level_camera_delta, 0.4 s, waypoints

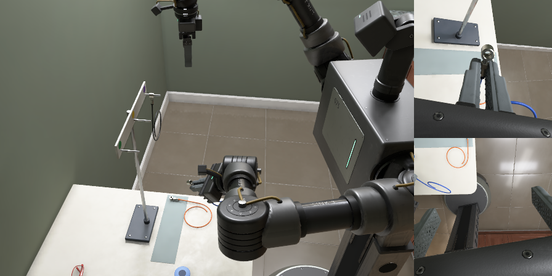R -59 577 1057, 0 100 0, -9 0 100, 110. L -35 899 803, -64 64 43, 38 -23 90, 8. Camera 1992, 0 66 75, 100 0 0

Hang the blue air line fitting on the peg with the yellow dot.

L501391511500500556493
